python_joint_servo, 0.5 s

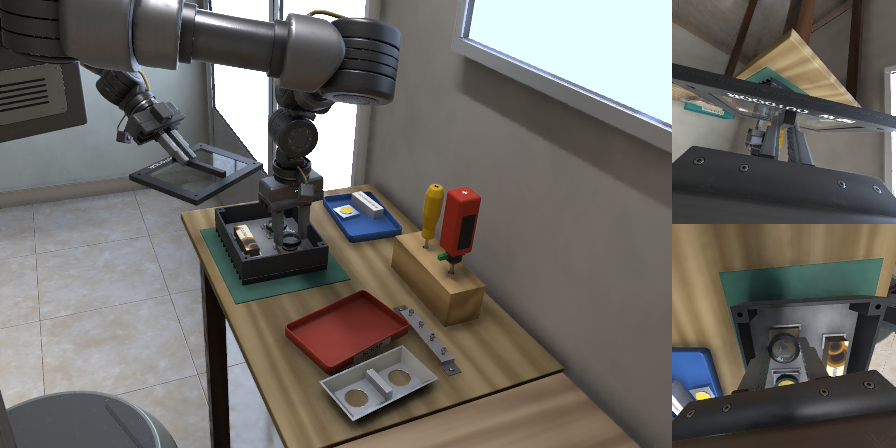R joints 83 42 -113 112 -65 -16 79, 434 -289 52, 1 0 -100, -98 19 -1, 41. L joints 54 36 -92 124 -20 -29 64, 390 -9 122, 21 -79 -58, 96 27 -1, 11. Torso joints 786. Base. Camera -219 -1026 658, 63 59 -50, 71 -70 6
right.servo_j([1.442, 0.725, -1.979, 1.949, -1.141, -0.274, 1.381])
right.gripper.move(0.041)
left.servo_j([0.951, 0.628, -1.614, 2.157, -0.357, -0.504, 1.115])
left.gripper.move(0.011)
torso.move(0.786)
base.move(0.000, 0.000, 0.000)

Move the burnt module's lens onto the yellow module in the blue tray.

right.servo_j([1.522, 0.709, -1.966, 1.958, -1.187, -0.195, 1.346])
right.gripper.move(0.039)
left.servo_j([0.950, 0.632, -1.612, 2.159, -0.353, -0.500, 1.112])
left.gripper.move(0.000)
